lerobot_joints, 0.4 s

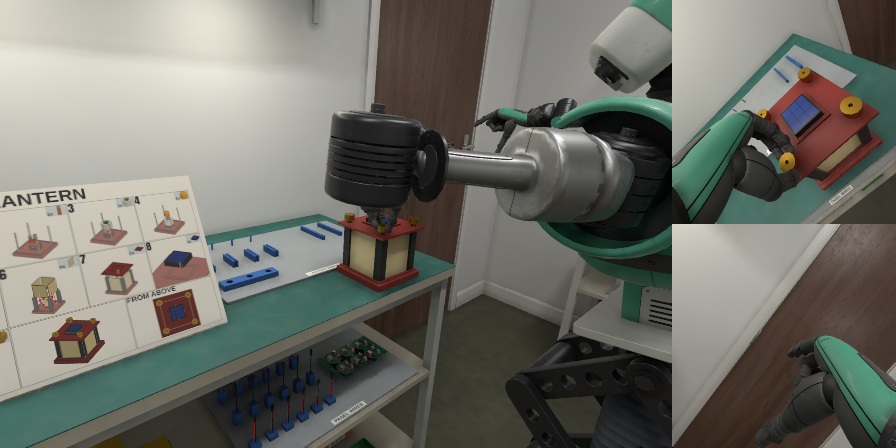R joints 67 96 -48 121 -134 34 -126, 564 -382 330, 65 0 -76, 76 -1 65, 72, tips 16 -12 123, 15 106 123, 6 44 74, -10 40 66, -21 39 59. L joints 109 65 -97 130 62 -70 63, 468 162 160, -1 0 -100, -99 13 1, 18, tips 16 -30 124, 24 -63 125, 6 -63 125, -10 -40 62, -21 -39 56. Torso joints 223. Base. Camera -97 763 416, 74 -60 -30, -62 -78 4
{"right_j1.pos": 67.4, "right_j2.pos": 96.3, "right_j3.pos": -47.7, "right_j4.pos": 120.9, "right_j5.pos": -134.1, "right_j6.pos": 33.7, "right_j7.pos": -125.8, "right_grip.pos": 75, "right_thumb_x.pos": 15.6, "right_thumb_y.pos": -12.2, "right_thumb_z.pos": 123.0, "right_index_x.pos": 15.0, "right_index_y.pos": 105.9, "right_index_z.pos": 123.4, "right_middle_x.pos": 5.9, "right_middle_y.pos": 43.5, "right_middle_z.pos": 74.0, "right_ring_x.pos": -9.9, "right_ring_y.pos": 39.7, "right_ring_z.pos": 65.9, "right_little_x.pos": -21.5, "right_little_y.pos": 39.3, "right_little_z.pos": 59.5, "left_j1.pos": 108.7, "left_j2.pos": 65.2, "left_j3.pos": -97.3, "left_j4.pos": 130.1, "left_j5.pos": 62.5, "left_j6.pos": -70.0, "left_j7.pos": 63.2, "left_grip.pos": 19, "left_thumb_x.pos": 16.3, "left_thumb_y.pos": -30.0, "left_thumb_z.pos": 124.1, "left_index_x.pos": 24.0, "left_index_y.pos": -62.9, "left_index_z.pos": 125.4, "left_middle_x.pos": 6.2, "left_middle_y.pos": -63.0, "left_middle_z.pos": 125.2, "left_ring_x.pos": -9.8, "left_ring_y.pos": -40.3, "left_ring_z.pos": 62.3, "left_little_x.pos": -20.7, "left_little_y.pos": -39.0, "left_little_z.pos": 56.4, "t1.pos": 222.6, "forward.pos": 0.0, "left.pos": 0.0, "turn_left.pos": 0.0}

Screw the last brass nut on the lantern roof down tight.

{"right_j1.pos": 67.3, "right_j2.pos": 96.3, "right_j3.pos": -47.9, "right_j4.pos": 120.9, "right_j5.pos": -134.5, "right_j6.pos": 33.7, "right_j7.pos": -125.6, "right_grip.pos": 75, "right_thumb_x.pos": 15.6, "right_thumb_y.pos": -12.4, "right_thumb_z.pos": 123.1, "right_index_x.pos": 15.0, "right_index_y.pos": 106.0, "right_index_z.pos": 123.4, "right_middle_x.pos": 5.9, "right_middle_y.pos": 43.5, "right_middle_z.pos": 73.9, "right_ring_x.pos": -9.9, "right_ring_y.pos": 39.8, "right_ring_z.pos": 65.8, "right_little_x.pos": -21.3, "right_little_y.pos": 39.4, "right_little_z.pos": 59.4, "left_j1.pos": 105.5, "left_j2.pos": 69.6, "left_j3.pos": -94.8, "left_j4.pos": 118.8, "left_j5.pos": 96.3, "left_j6.pos": -53.2, "left_j7.pos": -5.0, "left_grip.pos": 3, "left_thumb_x.pos": 15.3, "left_thumb_y.pos": -44.2, "left_thumb_z.pos": 120.3, "left_index_x.pos": 22.8, "left_index_y.pos": -56.1, "left_index_z.pos": 123.4, "left_middle_x.pos": 6.0, "left_middle_y.pos": -56.5, "left_middle_z.pos": 122.7, "left_ring_x.pos": -9.8, "left_ring_y.pos": -40.3, "left_ring_z.pos": 59.6, "left_little_x.pos": -20.7, "left_little_y.pos": -39.4, "left_little_z.pos": 53.6, "t1.pos": 223.6, "forward.pos": 0.0, "left.pos": 0.0, "turn_left.pos": 0.0}
